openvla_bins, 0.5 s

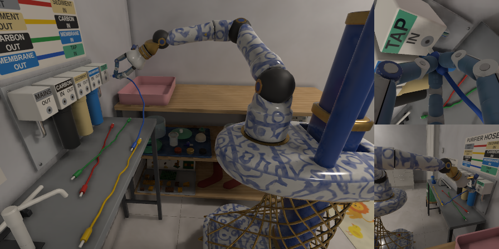R -313 -227 870, -82 51 25, 57 72 40, 6, tips 0 -7 144, 12 5 145, -12 5 145. Base. Camera 1226, 1 -89 -46

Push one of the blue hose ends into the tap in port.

117 135 129 128 132 127 7 128 129 127 124 126 125 131 126 125 128 128 128
